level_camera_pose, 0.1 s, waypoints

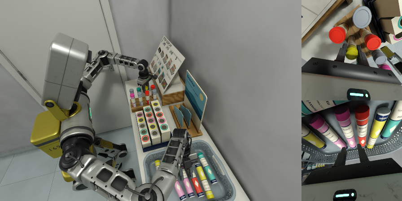R 115 705 198, 12 85 -52, 97 0 24, 34. L -86 655 778, 0 100 0, -57 0 -82, 31. Base. Camera 791, -5 70 71, 100 8 0
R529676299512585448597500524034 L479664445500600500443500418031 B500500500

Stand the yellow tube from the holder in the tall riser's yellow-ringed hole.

R529676300512585448597500523034 L479659445500600500443500418000
